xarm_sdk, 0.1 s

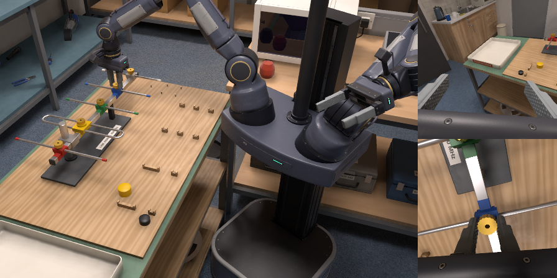R 305 -615 146, 0 0 -100, 27 -96 0, 27. L 294 255 422, 84 -44 -31, -52 -81 -27, 110. Base. Camera 1077 577 972, -58 -53 -62, -68 73 1
right.set_servo_cartesian([304.5, -614.8, 145.6, -179.9, -0.1, 15.4])
right.set_gripper_position(206)
left.set_servo_cartesian([294.2, 254.8, 421.6, -139.2, -65.9, -70.9])
left.set_gripper_position(850)
base.move(0.0, 0.0, 0.0)

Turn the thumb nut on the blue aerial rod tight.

right.set_servo_cartesian([304.5, -614.4, 145.1, -179.9, -0.1, -7.4])
right.set_gripper_position(283)
left.set_servo_cartesian([294.2, 254.9, 421.7, -139.2, -65.9, -70.9])
